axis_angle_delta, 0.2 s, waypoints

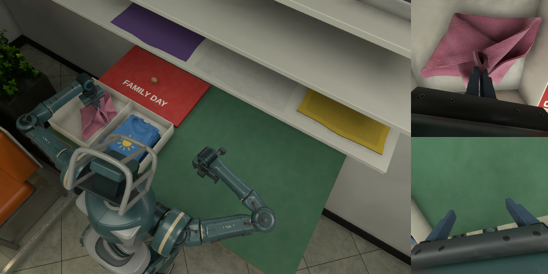R 343 -173 179, 9 3 -100, -8 -100 -3, 101. L 387 509 85, 2 0 -100, 96 -27 2, 5. Base. Camera -132 -388 1420, 44 22 -87, 53 -85 5

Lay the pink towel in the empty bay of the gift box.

right position: 0.0 0.0 0.0; rotation: -0.16 -0.40 0.90 0.9
left position: 1.1 -0.9 0.7; rotation: 0.03 0.11 -0.99 8.3; gripper: 0.3
base: 0.0 0.0 0.0
